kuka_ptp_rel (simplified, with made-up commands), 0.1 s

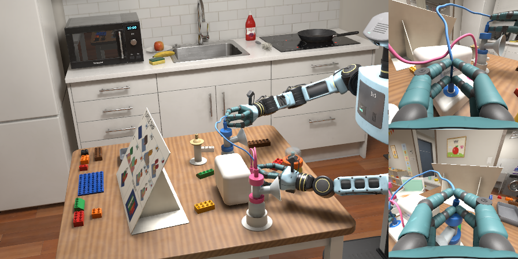R joints 61 32 -61 96 4 -26 146, 672 -15 205, 85 52 2, 52 -85 5, 0, tips 19 -6 132, 19 8 131, -19 11 130, -19 -3 128. L joints 45 67 -62 98 -146 -16 -51, 616 220 96, 78 -63 2, -63 -78 4, 0, tips 19 6 133, 19 -10 133, -19 -12 131, -19 4 131. Torso joints 606. Base. Camera 996 1586 880, -11 -91 -40, -99 14 -6

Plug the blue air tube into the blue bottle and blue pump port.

R: PTP_REL {A1 0.96, A2 0.18, A3 -0.42, A4 0.36, A5 0.63, A6 -0.56, A7 0.17}
L: PTP_REL {A1 -0.18, A2 0.26, A3 0.16, A4 0.21, A5 0.10, A6 -0.08, A7 -0.06}
L: GRIP(0.6)
L: SET_thumb({thumb_x 0.0, thumb_y 0.0, thumb_z -1.0})
L: SET_index({index_x 0.0, index_y 1.0, index_z -1.0})
L: SET_middle({middle_x 0.0, middle_y 1.1, middle_z -1.0})
L: SET_ring({ring_x 0.0, ring_y -1.0, ring_z -1.0})
